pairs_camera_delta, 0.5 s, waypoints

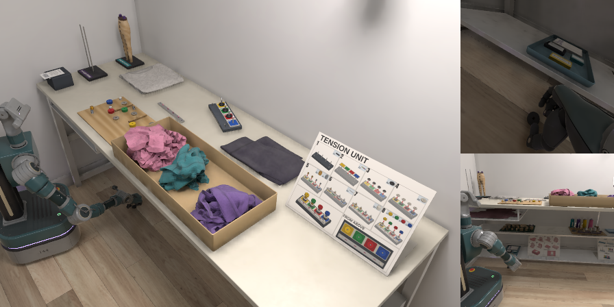R -634 335 2548, -22 66 72, 66 -45 60, 22, tips 16 21 107, 17 72 107, 6 43 74, -10 40 66, -21 39 60. Base. Camera 1827, 0 -80 -60

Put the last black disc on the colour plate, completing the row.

position x=-1 y=+27 z=+22 grip=-1 thumb thumb_x=+0 thumb_y=+0 thumb_z=+0 index index_x=+0 index_y=+0 index_z=+0 middle middle_x=+0 middle_y=+0 middle_z=+0 ring ring_x=+0 ring_y=+0 ring_z=+0 little little_x=+0 little_y=+0 little_z=+0 | base forward=+0 left=+0 turn_left=+0.0
